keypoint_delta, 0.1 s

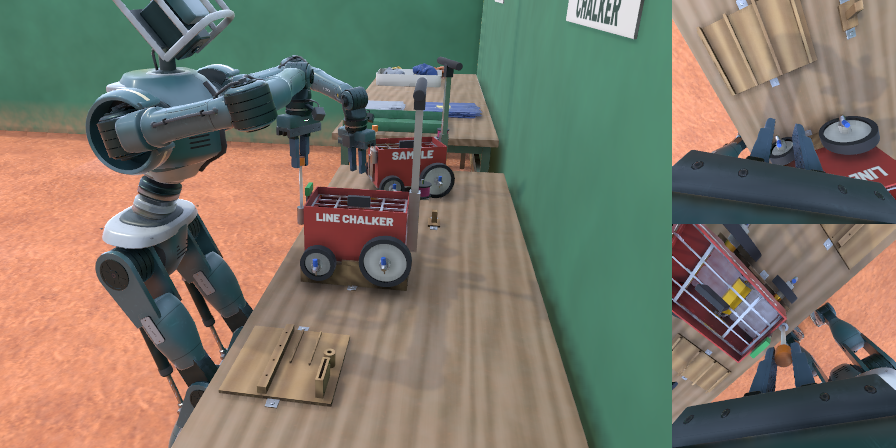R -89 399 1366, 0 100 -1, -65 -1 -76, 20. L 67 499 1642, 6 100 5, 71 -1 -71, 26. Base. Camera 1459, 0 38 92, 100 0 0

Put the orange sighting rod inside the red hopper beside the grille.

R500504500487501485513501515 L500500500 B500500500
